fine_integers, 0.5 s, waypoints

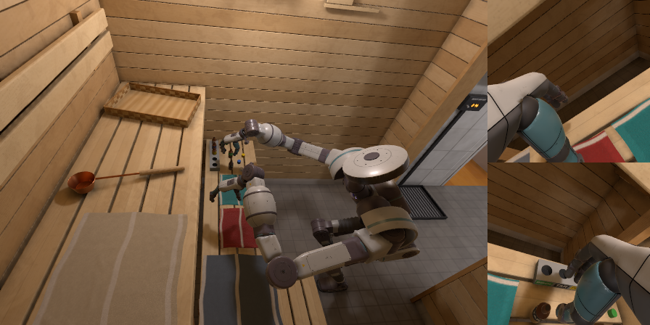R 797 -502 143, 2 -1 -100, 96 -29 2, 50, tips 21 22 153, 30 93 154, 5 93 154. L 814 -105 167, 0 0 -100, -100 0 0, 119, tips 22 14 152, 30 -130 154, 6 -130 154. Base. Camera 867 707 1230, -10 -71 -69, -99 4 11
79707,-50160,14254,25104,18568,81,5044,2103,2245,15280,2987,9318,15439,540,9341,15430,81375,-10512,16712,22210,-22205,6,11900,2156,1360,15192,2991,-12967,15357,582,-13018,15447,0,0,0

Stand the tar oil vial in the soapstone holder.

77732,-48309,7214,25186,18651,14,5037,2101,2230,15280,2966,9318,15412,544,9345,15426,81380,-10515,16693,22218,-22210,2,11900,2156,1360,15192,2991,-12968,15357,582,-13018,15447,-6,6,0
